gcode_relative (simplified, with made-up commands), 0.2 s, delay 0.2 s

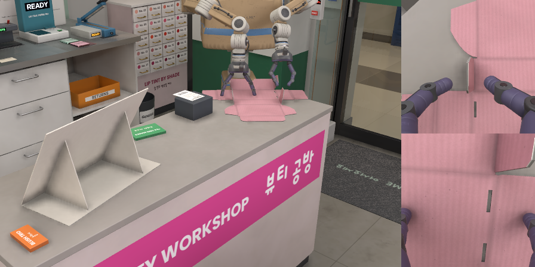R 515 -74 16, 18 -1 -98, -1 -100 0, 126, tips 0 -76 146, 0 74 146. L 589 114 86, 47 0 -88, 0 -100 0, 37, tips 0 27 146, 0 -26 146. Base. Camera 2619 -376 775, -91 6 -41, 6 100 0

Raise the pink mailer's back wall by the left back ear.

T1 G91 G1 X0.0 Y0.0 Z0.0 A0.0 B0.0 C0.0 S118.0
T2 G91 G1 X0.5 Y-0.6 Z-0.4 A0.0 B0.0 C0.0 S37.0
